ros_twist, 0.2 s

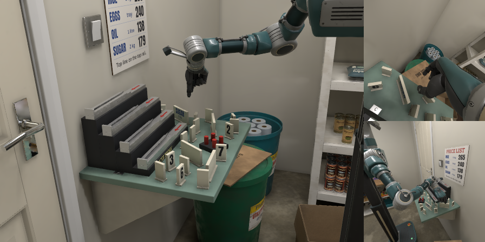R 506 -326 918, 16 -3 -99, 7 -100 4, 20, tips 15 23 124, 15 71 125, 6 43 74, -10 40 66, -22 39 60. Base. Camera 128 951 1331, 29 -88 -37, -95 -30 -4

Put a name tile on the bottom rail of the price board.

twist: {linear: {x: 0.061, y: 0.053, z: -0.030}, angular: {x: -0.05, y: -0.07, z: -1.39}}
gripper: {position: 0.019}
thumb: {thumb_x: 0.000, thumb_y: 0.000, thumb_z: 0.000}
index: {index_x: 0.000, index_y: 0.000, index_z: 0.000}
middle: {middle_x: 0.000, middle_y: 0.000, middle_z: 0.000}
ring: {ring_x: 0.000, ring_y: 0.000, ring_z: 0.000}
little: {little_x: 0.000, little_y: 0.000, little_z: 0.000}
cmd_vel: {linear: {x: 0.000, y: 0.000}, angular: {z: 0.00}}
